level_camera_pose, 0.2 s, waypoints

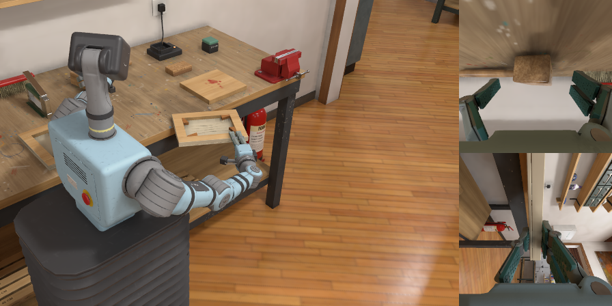R 73 994 1467, -22 0 97, 0 -100 0, 20. L -519 944 1795, -55 56 62, -75 0 -67, 120. Camera 1005, 3 59 81, 100 -5 0
R518749617478500597500400500020 L370736699445556562425500433120

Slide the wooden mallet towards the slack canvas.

R518748617478500598500400500001 L369740702446555564424500435120
